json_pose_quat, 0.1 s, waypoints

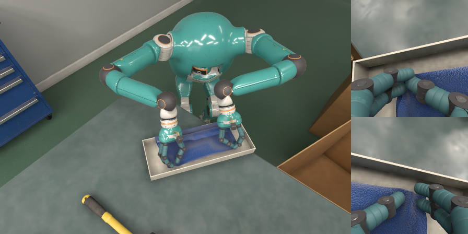R 689 -224 26, 58 5 -81, 38 -90 22, 14, tips 0 -15 145, 12 14 147, -12 17 147. L 641 20 23, 55 19 -82, -1 -97 -23, 0, tips 0 4 139, 12 -2 141, -12 -10 144. Camera 1039 -243 773, -60 5 -80, 9 100 -1
{"right": {"position": [0.689, -0.224, 0.026], "rotation": [0.048, 0.926, 0.223, 0.301], "gripper": 0.014, "thumb": [0.000, -0.015, 0.145], "index": [0.012, 0.014, 0.147], "middle": [-0.012, 0.017, 0.147]}, "left": {"position": [0.641, 0.020, 0.023], "rotation": [0.110, -0.952, 0.036, -0.282], "gripper": 0.000, "thumb": [0.000, 0.004, 0.139], "index": [0.012, -0.002, 0.141], "middle": [-0.012, -0.010, 0.144]}}

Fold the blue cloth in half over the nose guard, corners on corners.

{"right": {"position": [0.689, -0.222, 0.023], "rotation": [0.061, 0.923, 0.226, 0.304], "gripper": 0.008, "thumb": [0.000, -0.012, 0.146], "index": [0.012, 0.011, 0.147], "middle": [-0.012, 0.013, 0.147]}, "left": {"position": [0.643, 0.017, 0.021], "rotation": [0.121, -0.951, 0.039, -0.282], "thumb": [0.000, -0.011, 0.132], "index": [0.012, 0.006, 0.137], "middle": [-0.012, 0.007, 0.136]}}
